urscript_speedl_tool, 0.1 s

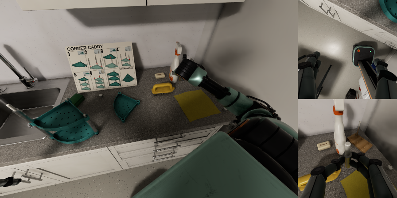R 197 426 594, 19 62 76, 98 -12 -15, 9, tips 0 -14 145, 12 13 147, -12 12 146. L -472 434 13, 0 100 0, 85 0 53, 126, tips 0 75 145, 12 -74 147, -12 -74 147. Base. Head -32 48. Camera 594, 0 74 67, 100 0 0

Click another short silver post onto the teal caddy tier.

speedl(in_tool([-0.040, -0.172, -0.147, 0.26, 0.03, -0.27]), a=5) # right
rq_move(255) # right
set_thumb([0.000, 0.000, 0.000]) # right
set_index([0.000, 0.000, 0.000]) # right
set_middle([0.000, 0.000, 0.000]) # right
speedl(in_tool([0.000, 0.000, 0.000, 0.00, 0.00, 0.00]), a=5) # left
rq_move(0) # left
set_thumb([0.000, 0.000, 0.000]) # left
set_index([0.000, 0.000, 0.000]) # left
set_middle([0.000, 0.000, 0.000]) # left
set_base([0.000, 0.000, 0.00])
set_head([0.00, 0.00])
